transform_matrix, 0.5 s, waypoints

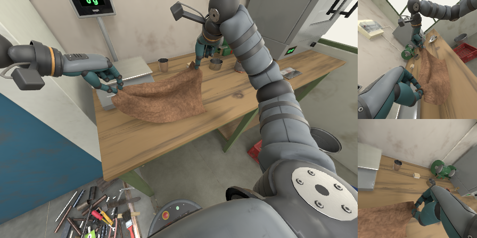R 508 -307 1031, 9 7 -99, 84 -55 3, 0, tips 17 39 123, 16 57 124, 7 45 62, -10 43 56, -22 42 51. L 494 3 1030, 14 -25 -96, -29 91 -29, 0, tips 15 -39 123, 16 -56 124, 6 -45 62, -10 -43 56, -22 -42 51. Camera 124 -35 1265, 56 -28 -78, -44 -90 0
right matrix: 0.539 0.838 0.086 0.508 0.835 -0.545 0.072 -0.307 0.107 0.033 -0.994 1.031; gripper: 0.000; thumb: 0.017 0.039 0.123; index: 0.016 0.057 0.124; middle: 0.007 0.045 0.062; ring: -0.010 0.043 0.056; little: -0.022 0.042 0.051
left matrix: -0.946 -0.292 0.140 0.494 -0.319 0.913 -0.255 0.003 -0.053 -0.286 -0.957 1.030; gripper: 0.000; thumb: 0.015 -0.039 0.123; index: 0.016 -0.056 0.124; middle: 0.006 -0.045 0.062; ring: -0.010 -0.043 0.056; little: -0.022 -0.042 0.051

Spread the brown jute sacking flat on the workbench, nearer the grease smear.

right matrix: 0.368 0.928 0.065 0.433 0.929 -0.369 0.010 -0.348 0.033 0.057 -0.998 1.098; thumb: 0.016 0.044 0.121; index: 0.017 0.051 0.122; middle: 0.006 0.045 0.063; ring: -0.011 0.043 0.056
left matrix: -0.943 -0.304 0.132 0.427 -0.331 0.871 -0.362 -0.037 -0.004 -0.386 -0.923 1.098; thumb: 0.016 -0.046 0.121; index: 0.017 -0.049 0.122; middle: 0.006 -0.046 0.062; ring: -0.010 -0.042 0.056; little: -0.021 -0.041 0.051
